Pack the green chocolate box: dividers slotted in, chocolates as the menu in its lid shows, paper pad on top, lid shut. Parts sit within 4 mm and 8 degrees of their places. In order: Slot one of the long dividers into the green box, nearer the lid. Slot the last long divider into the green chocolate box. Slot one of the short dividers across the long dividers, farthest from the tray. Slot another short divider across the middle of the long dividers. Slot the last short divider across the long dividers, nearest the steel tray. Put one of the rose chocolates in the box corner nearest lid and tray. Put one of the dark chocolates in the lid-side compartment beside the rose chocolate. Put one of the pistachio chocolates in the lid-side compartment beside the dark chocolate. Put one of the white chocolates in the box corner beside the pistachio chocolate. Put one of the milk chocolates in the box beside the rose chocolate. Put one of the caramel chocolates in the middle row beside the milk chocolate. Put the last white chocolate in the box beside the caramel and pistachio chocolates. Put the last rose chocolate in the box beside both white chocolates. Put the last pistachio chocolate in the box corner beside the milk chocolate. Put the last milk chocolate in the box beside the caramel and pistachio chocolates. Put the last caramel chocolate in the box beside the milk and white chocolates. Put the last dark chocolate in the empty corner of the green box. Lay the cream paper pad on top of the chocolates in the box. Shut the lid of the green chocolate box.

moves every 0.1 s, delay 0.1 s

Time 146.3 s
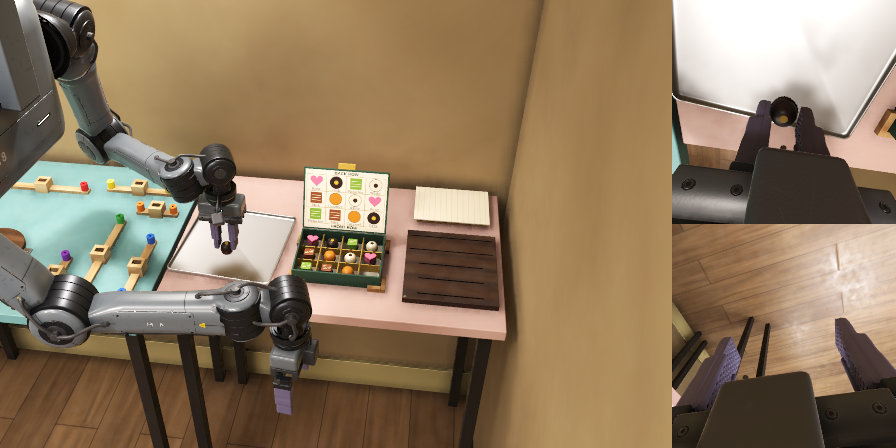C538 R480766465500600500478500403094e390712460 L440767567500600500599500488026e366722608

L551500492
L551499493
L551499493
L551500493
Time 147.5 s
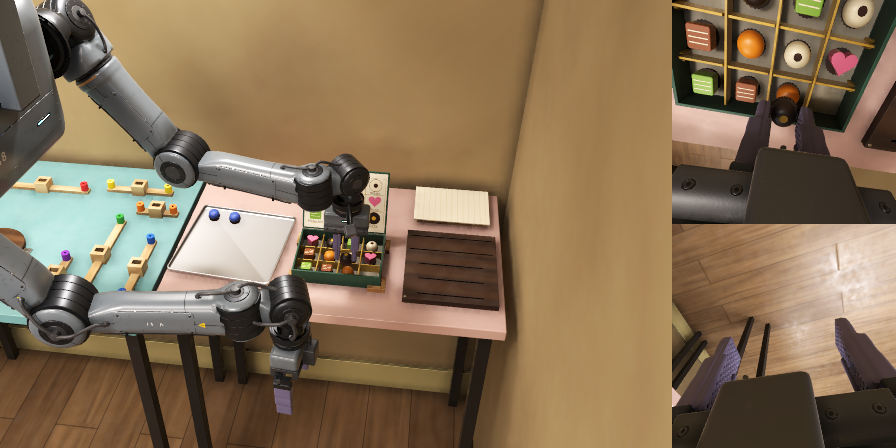C538 R480766465500600500478500403094e390712460 L508768558499600500599501488026e420710568

L525517497
L512522499
L505522500
L501514501
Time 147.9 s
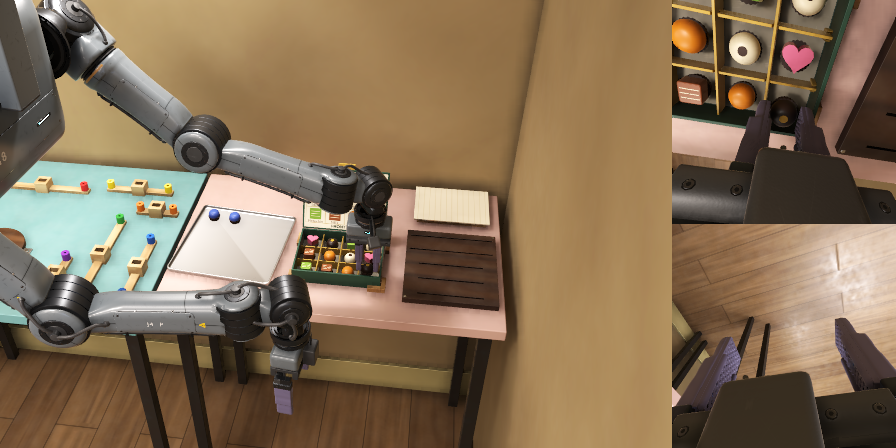C538 R480766465500600500478500403094e390712460 L517775556499600500599501488026e433697562

hold
hold
hold
L500500500500500500503
hold
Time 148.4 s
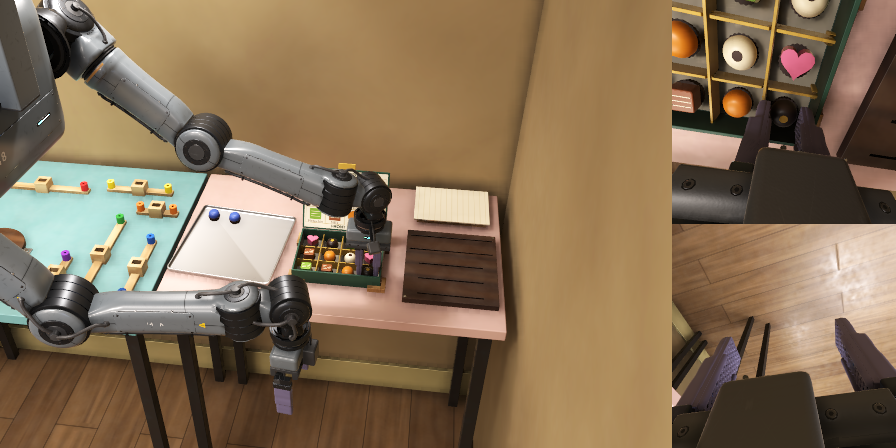C538 R480766465500600500478500403094e390712460 L517777557500600500599500488026e433696562

hold
hold
hold
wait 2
L500489501
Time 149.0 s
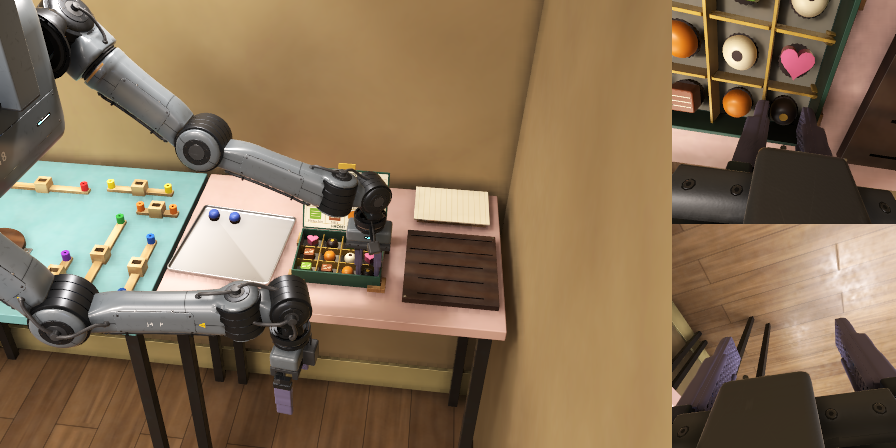C538 R480766465500600500478500403094e390712460 L517777557500600500599500488029e433696562

L499477501500500500497
L499474500
L499479499
L499488500
